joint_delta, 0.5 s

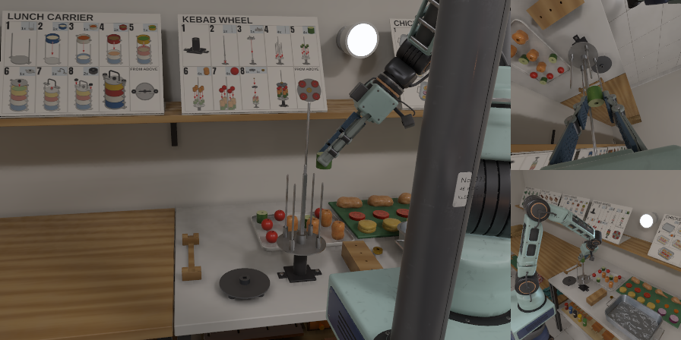R joints 25 11 8 118 43 59 -116, 455 42 335, 17 58 -79, -96 29 0, 34. Torso joints 422. Base. Camera -401 375 603, 93 -18 -32, -19 -98 1

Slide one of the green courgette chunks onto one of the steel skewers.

R506544504526531452439495 B500500500
